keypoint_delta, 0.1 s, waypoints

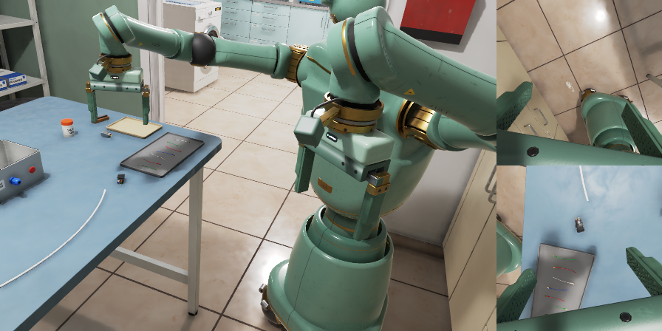R -279 377 880, -1 100 0, -100 -1 -7, 110. L 138 292 438, 0 100 0, -53 0 85, 110. Camera 548, 4 48 88, 100 -9 0

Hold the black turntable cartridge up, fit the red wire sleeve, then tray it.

R500500501500499497500499499 L501500500499500500499500500
